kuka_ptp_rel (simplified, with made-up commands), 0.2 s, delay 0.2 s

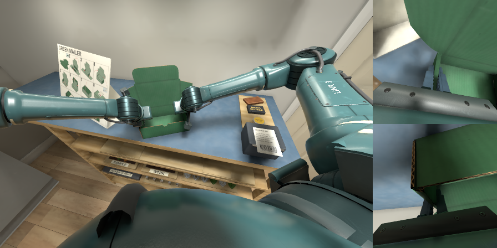R joints 98 43 -114 112 -135 66 -88, 545 -193 42, 64 -9 -77, 13 99 0, 9. L joints 102 13 -118 95 -127 57 -87, 566 6 44, 65 -9 -76, -14 -99 0, 8. Torso joints 408. Base. Head -22 46. Camera 104 -30 433, 65 -26 -72, -37 -93 0

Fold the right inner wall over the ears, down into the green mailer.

R: PTP_REL {A1 -1.70, A2 -0.27, A3 -0.44, A4 -0.87, A5 -1.80, A6 -0.80, A7 1.09}
R: GRIP(8.3)
L: PTP_REL {A1 -1.57, A2 -0.30, A3 -0.61, A4 -1.08, A5 -1.68, A6 -1.23, A7 0.23}
L: GRIP(8.2)
